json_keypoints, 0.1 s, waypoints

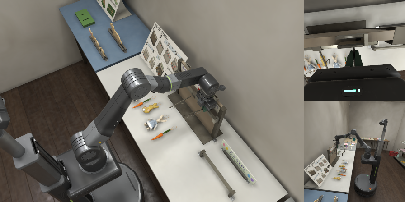R 708 -97 275, 4 0 -100, 0 -100 0, 5. Base. Camera 141 -625 1456, 24 51 -83, 87 -49 -4
{"arm": {"points": [703.4, -96.6, 395.0, 707.9, -84.5, 275.1, 707.9, -109.0, 275.1]}, "base": [0.0, 0.0, 0.000]}

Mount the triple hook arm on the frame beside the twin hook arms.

{"arm": {"points": [700.6, -96.7, 393.2, 705.1, -86.8, 273.3, 705.1, -106.8, 273.3]}, "base": [-0.3, -0.3, 0.001]}
